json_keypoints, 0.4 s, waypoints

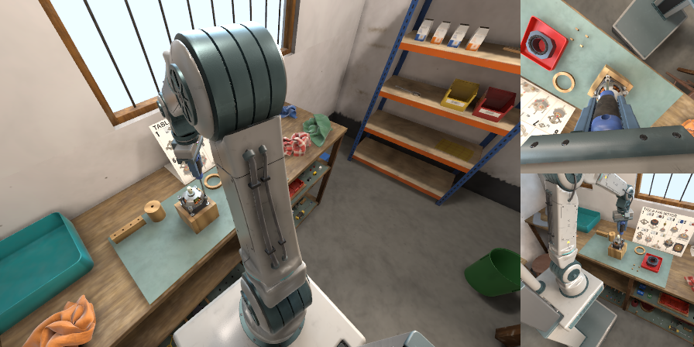R 481 -47 295, 0 -1 -100, -74 67 0, 31. Base. Camera -15 100 781, 53 -43 -73, -63 -77 0
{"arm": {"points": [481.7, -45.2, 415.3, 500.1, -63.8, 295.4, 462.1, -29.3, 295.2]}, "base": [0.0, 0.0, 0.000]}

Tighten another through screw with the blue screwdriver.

{"arm": {"points": [482.3, -45.0, 413.2, 480.1, -65.8, 293.2, 481.7, -24.5, 293.2]}, "base": [0.1, 0.0, 0.000]}
